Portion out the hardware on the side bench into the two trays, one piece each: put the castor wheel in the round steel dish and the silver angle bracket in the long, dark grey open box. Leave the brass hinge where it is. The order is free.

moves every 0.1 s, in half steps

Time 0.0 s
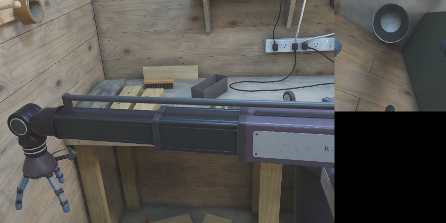C525 R403656451500600500484500401142t500418647i571541647m429541647e427594444

hold
R500494500
R500480500e500480500
R500464500e500464500
R500454500e500454500
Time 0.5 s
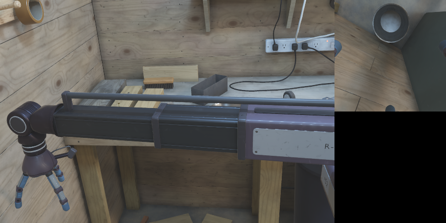C525 R403654451500600500484500401142t500418647i571541647m429541647e427592444

R500454500e500454500
R500468500e500468500
hold
hold
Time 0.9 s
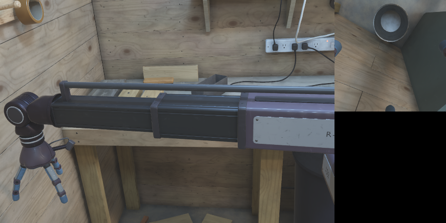C525 R403648451500600500484500401142t500418647i571541647m429541647e427586444

hold
R510500517500508500500t500502500i499499500m501499500
R521500539500518500500t500507500i494497500m506497500
R537500569500530500500t500512500i490494500m510494500
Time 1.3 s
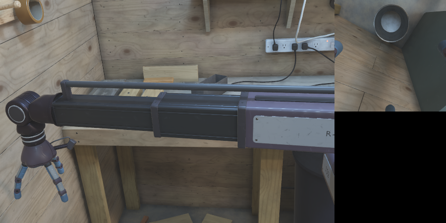C525 R404648452500600500481500402141t500421647i568539647m432539647e428586446

R551500593500542500500t500511500i491495500m509495500
R564500616500552500500t500508499i491495499m509495499
R573500630500558500500t500506500i491495500m509495500
R578500639500562500500t500505500i491494500m509494500
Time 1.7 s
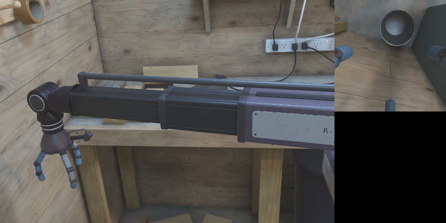C525 R413648469500600500456500410113t500434647i556532647m444532647e437586460

R580500641500564500500t500506500i490494500m510494500
R581500644500566500500t500507500i490494500m510494500
R581500644500566500500t500508500i490494500m510494500
R581500644501566498500t500508500i490494500m510494500
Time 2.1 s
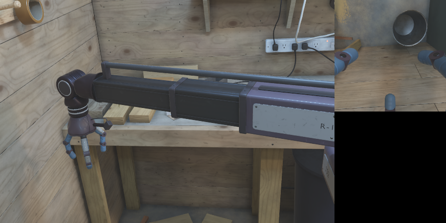C525 R426648492500600499427499431089t500443647i544525647m456525647e448586480

R581500644501564498500t500508500i490494500m510494500
R579500643501564498500t500508500i489494500m511494500
R579500643500564500500t500509500i489494500m511494500
R581500644502566501500t500512500i490494500m510494500
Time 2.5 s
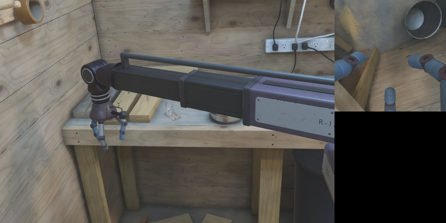C525 R439648515500600499408500461063t500453647i531518647m469518647e459586501

R581500644502566501500t500512500i495497500m505497500
R581500644501566498500t500512500i496498500m504498500
R581500644501564498500t500503499i497499499m503499499
R581500644501564498500t500506498i489494496m511494496
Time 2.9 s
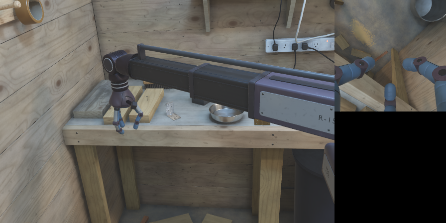C525 R451648538500600500400500497044t500467647i525514647m475514647e470586521

R581500642500564500500t500503500i499500500m501500500
R580500641500566500500t500503501i502501501m498501501
R579500643500566500500t500503501
R579500643501566498500t500505499i495497498m505497498
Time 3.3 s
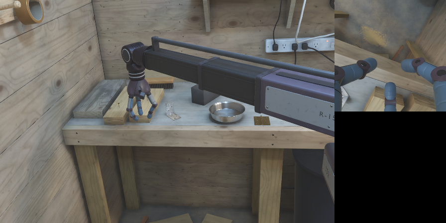C525 R464648560500600499405500532039t500470647i523513646m477513646e481586542

R581500644503564499500t500502500i501501500m499501500
R581500644503564499500
R581500642502564501500i504502501
R575500635500562500500
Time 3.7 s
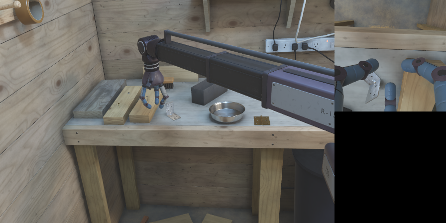C525 R477648583500600500423500563038t500472647i523514646m477514646e491586563

R570500622500556500500
R555500599500546500500
R543500575500534500500
R528500550500522500500
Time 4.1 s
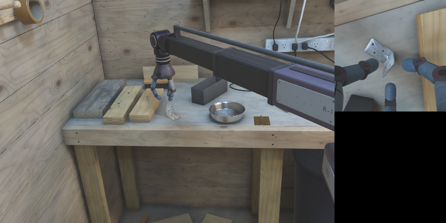C525 R487648601500600500443500582039t500472647i524514646m476514646e499586579

hold
hold
hold
hold
hold
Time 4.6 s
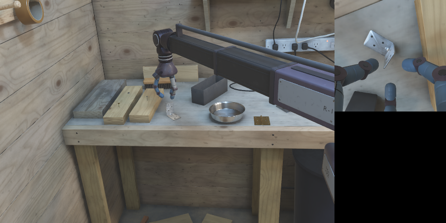C525 R489648604500600500447500585039t500472647i524514646m476514646e501586582

R500508500e499508497
R500522500e499524497
R500540500e499540497
R500550500e501550498
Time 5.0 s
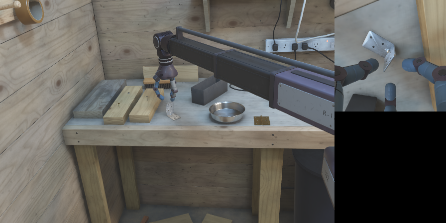C525 R489651604500600500447500585039t500472647i524514646m476514646e501589582

R500548500e501548498
R500534500e501534498
hold
hold
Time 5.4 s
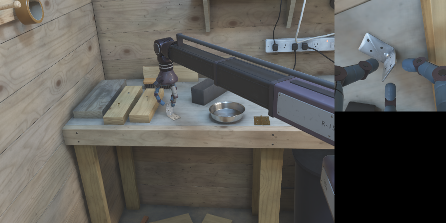C525 R489657604500600500447500585039t500472647i524514646m476514646e501595582

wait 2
R499500497500502500500t500501500
R497500497500504500500t500505498i494497498m506496498
Rt500502500i499499500m501499500
R499500497t500504501i497498501m503498501
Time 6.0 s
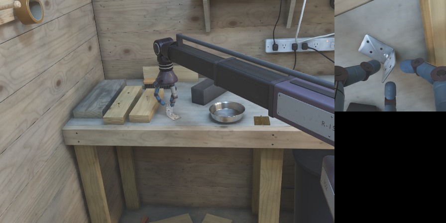C525 R488657604500600500448500586034t500475646i522513646m479512646e501595582

Rt500503501i498499501m502499501
Rt500505500i496498500m503498500
Rt500506500i496497500m504497500
Rt500505500i496498500m504498500
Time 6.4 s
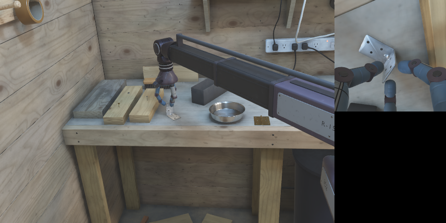C525 R488657603500600500448500586024t500482647i518510647m482510647e501595582

Rt500505500i496498500m504498500
Rt500505500i496498500m504498500
Rt500505500i496498500m504497500
Rt500505500i496497500m504497500
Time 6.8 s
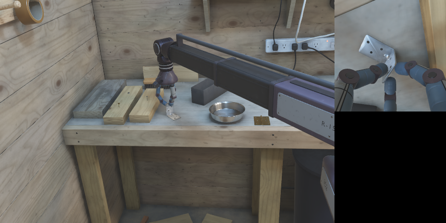C525 R488657603500600500448500586013t500488647i513508647m487507647e501595582

Rt500505500i496497500m504497500
Rt500505500i496497500m505498500
Rt500500499i495497500m505497500
Ri500500499m505497499
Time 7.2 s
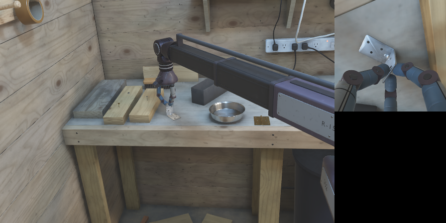C525 R488657603500600500448500586006t500490647i510506648m491506648e501595582

Rt500500499m506496499
Rt500509496i491494495m508494495
Rt500518491i479487487m519488486
Rt500526484i471483477m527483475
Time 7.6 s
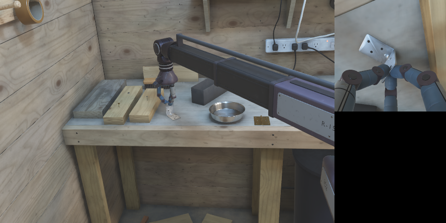C525 R488657603500600500448500586000t500491646i506504645m495504646e501595582

Rt500525483i473483477m527483474
Rt500524484i473483476m527483475
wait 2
R500496500
R500484500e499484497
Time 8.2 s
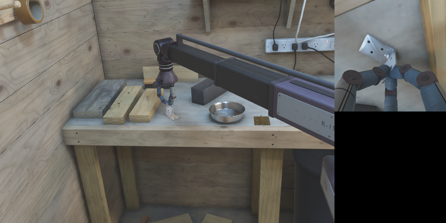C525 R488657603500600500448500586000t500492646i505504645m495504646e501595582

R500468500e499468497
R500448500e499454497
R500432500e499444497
R500426500e499440497
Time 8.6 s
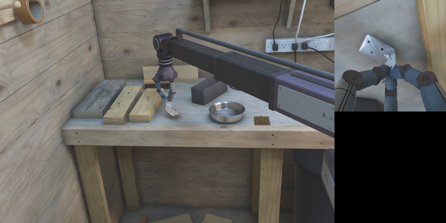C525 R488651603500600500448500586000t500492646i505504645m495504646e501589582

R500424500e499440497
R500426500e499440497
R500426500e499440497
R500424500e499440497
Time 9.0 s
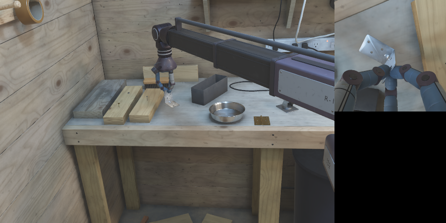C525 R488641603500600500448500586000t500492646i505504645m495504646e501579582

R500428500e499440497
R500440500e499440497
R500458500e499458497
hold
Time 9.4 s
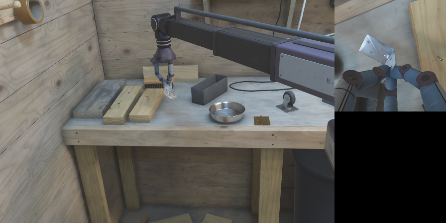C525 R488631603500600500448500586000t500492646i505504645m495504646e501570582

hold
hold
hold
R525500518503520499500
R550500541506542496500
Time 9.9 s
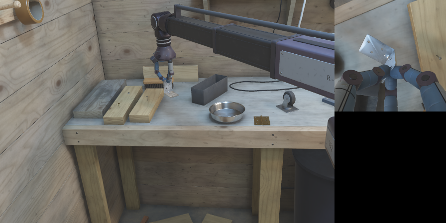C525 R489630604500600500450500587000t500492646i505504645m495504646e501569582

R586500571510568496500
R607498588513588494500
R622498600515600495500
R628498605517604496500
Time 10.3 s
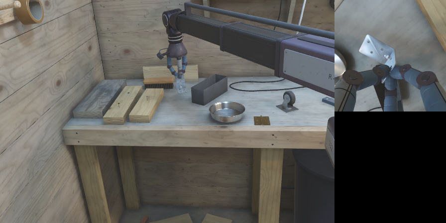C525 R504630616504600505490495599000t500492646i505504645m495504646e512569591

R632496606520606497500
R628496605522604500500
R616496593521594502500
R596496577517576500500
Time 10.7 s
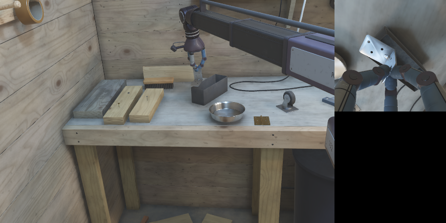C525 R525630633509599512545485588000t500492646i505504645m495504646e528569602

R562496550511550500500
R533498526
hold
R504500501502504501500
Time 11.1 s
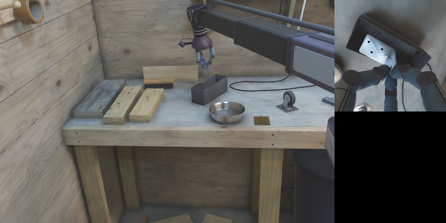C525 R532629640512598514563481575000t500492646i505504645m495504646e533569607

hold
R500500500
hold
R498504499
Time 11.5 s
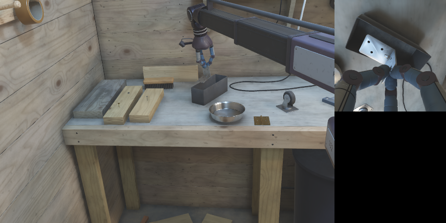C525 R533629640512598515564481575000t500492646i505504645m495504646e533569607

R500514500e498516499
R500530500e500532500
R500550500e501544503
R500566500e503554503
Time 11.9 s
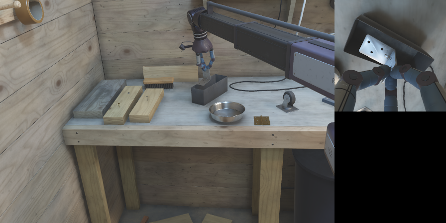C525 R533634640512598515564481575000t500492646i505504645m495504646e533573607

R500574500e503560503
R500574500e501560503
R500572500e500560500
R500572500e500560500
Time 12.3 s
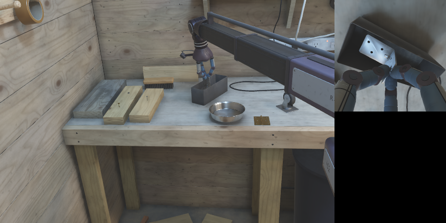C525 R533644640511598514564482575000t500492646i505504645m495504646e534582607

R500572500e500560500
R500568500e498560499
R501558498e497560497
R501542498e497544497
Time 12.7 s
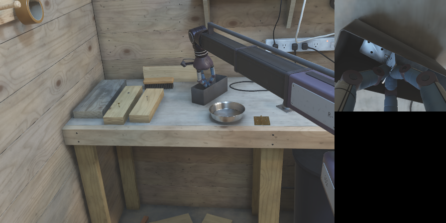C525 R533654640512598514564481575000t500492646i505504645m495504646e533592607

hold
hold
hold
hold
Rt500517490i480487485m520487484
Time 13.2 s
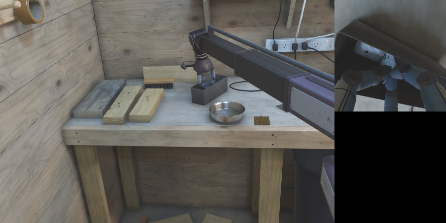C525 R533656640512598514564481575000t500492646i505505645m495505646e533595607

R499500502t500505497i494496496m506496496
Rt500499500i501500500m499500500
Rt500499500i501500500m499500500
Rt500499500i501500500
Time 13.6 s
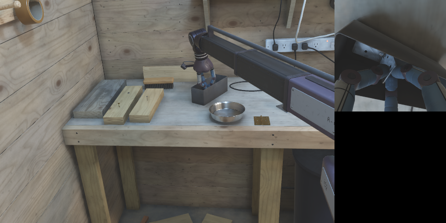C525 R533656640512598515564481575004t500489646i507507646m493506647e533595607

Rt500498499i502500499m499500499
Rt500498499i502501499m499501499
R500500500i503501499
Ri503501500
Rt500501500
hold
Ri503500501m499500500
Ri503500502
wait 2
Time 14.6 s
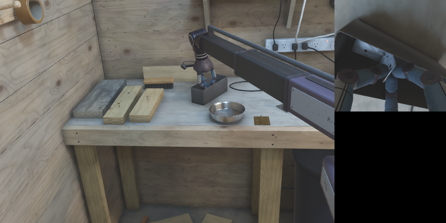C525 R533656640512598515564481575006t500488645i509507645m492507646e533595607

R500494500
R500480500i503500501e500480500
R500462500m499500501e498462499
R500444500e498450499
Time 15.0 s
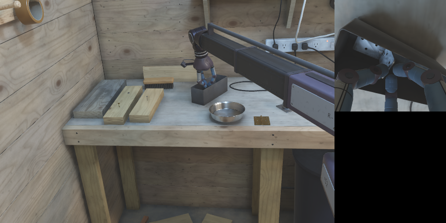C525 R533652640512598515564481575008t500488645i511507646m491507646e533593607

R500434500t500499500i499500500m498501500e496442499
R500434500t500498501i499500500m498500500e498440499
R500444500i500500501m497500500e500444500
R500462500i501500501
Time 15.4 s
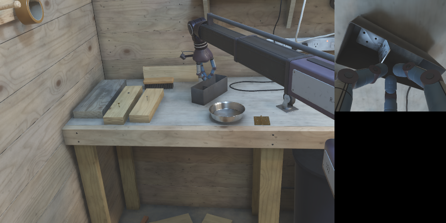C525 R533643640512598515564481575010t500487646i511507647m489507646e533584607

R500482500
Ri501500500
hold
hold
R519500490500502500500t500495500i505502500m496502500
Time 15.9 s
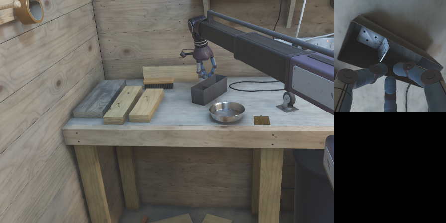C525 R533642640512598515564481575012t500486646i512507647m488507646e533581607

R538502481499506502500t500489500i509505500m491505500
R570502465499512504500t500485500i513507500m487507500
R594502453498516506500t500483500i515509500m484509500
R615502442495518507500t500485500i514508500m486508500
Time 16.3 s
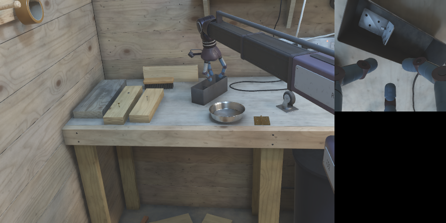C525 R544642634511599513568483571047t500468647i527515647m473515646e542581603

R631502436494522509500
R641502431494524509500
R644502430494524509500
R645500428494524509500
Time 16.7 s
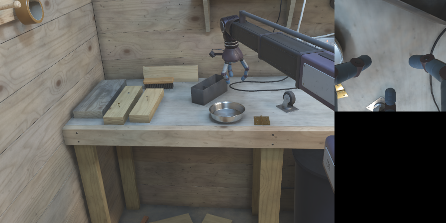C525 R566642624507599509578489562061t500461646i533519647m467519646e563581595

R645500428494524509500
R645500428493524506500
R645502428493524506500
R645502428493524506500
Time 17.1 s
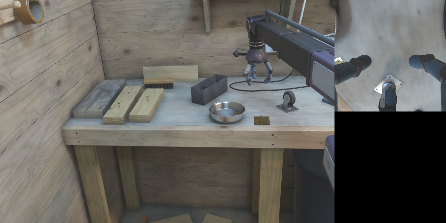C525 R588643612504600505586494551061t500461646i533519647m467519646e585581585

R644502430493524506500
R637500432493524506500
R623500439493522506500
R602500450494518504500
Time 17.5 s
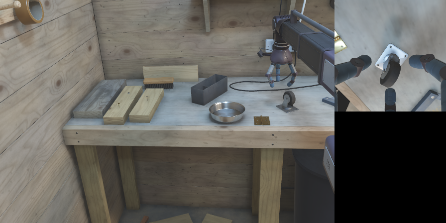C525 R608643602501600502591498541061t500461646i533519647m467519646e607581576

R578500462497514503500
R549500474
hold
hold
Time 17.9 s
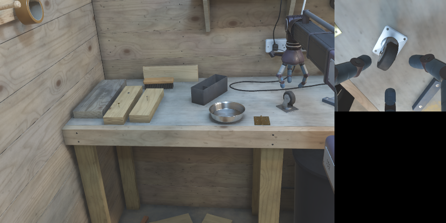C525 R618643597500600500593500536061t500461646i533519647m467519646e616581572

hold
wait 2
R500510500e499510502
R500526500e499528502
R500546500e499542502
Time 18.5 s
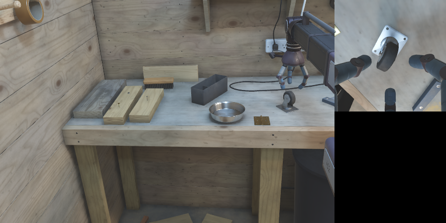C525 R618645597500600500593500536061t500461646i533519647m467519646e616583572

R500558500e499554502
R500558500e499560502
R500548500e499548502
hold
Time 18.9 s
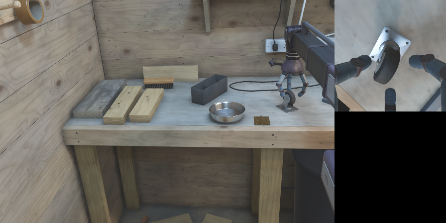C525 R618653597500600500593500536061t500461646i533519647m467519646e616591572

hold
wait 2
Rt500504500i496498500m503498500
Rt500509500i492495500m508495500
Rt500512500i489494500m510494500
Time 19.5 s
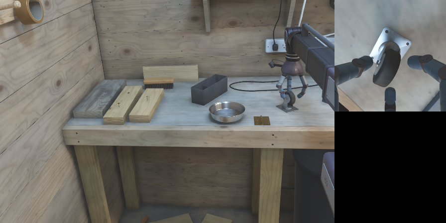C525 R618654597500600500593500536054t500466646i530517647m470517646e616593572

Rt500512500i489494500m510494500
Rt500512500i489494500m510494500
Rm508496500
Rt500506497i492495496m508495496
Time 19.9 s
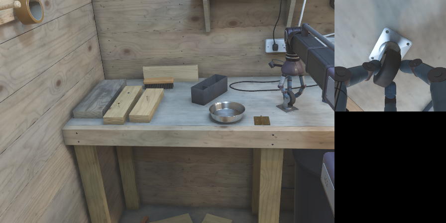C525 R618654597500600500593500536030t500477648i519512648m480512647e616593572

Rt500515491i481488487m518488488
Rt500524486i473482479m526483481
Rt500524486i480483484m520484485
Rt500527485i488483490m512484490
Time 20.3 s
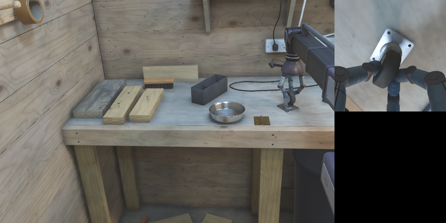C525 R618654597500600500593500536015t500478646i506510640m493510641e616593572

Rt500526486i491482492m509483492
Ri492481492m508482492
hold
Ri493480491m508482491
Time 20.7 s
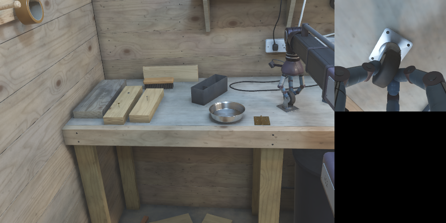C525 R618654597500600500593500536014t500477646i505510642m493509642e616593572

Ri494480491m507481491
hold
R500494500t500527485i495480491m506481491e499494502
R500478500i496480492m505481492e499480502
R500460500e499462502
R500442500i498479492m503481492e499448502
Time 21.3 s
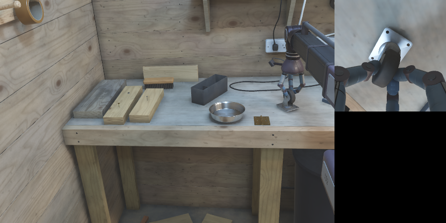C525 R618652597500600500593500536014t500477646i506509642m493509642e616590572

R500432500e499442502
R500428500t500528484i499479493m502480493e499440502
R500436500e499440502
R500450500t500529484i500479494m501480494e499452502
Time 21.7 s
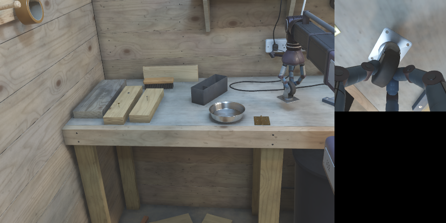C525 R618642597500600500593500536014t500476646i506508642m493508642e616581572

hold
hold
hold
hold
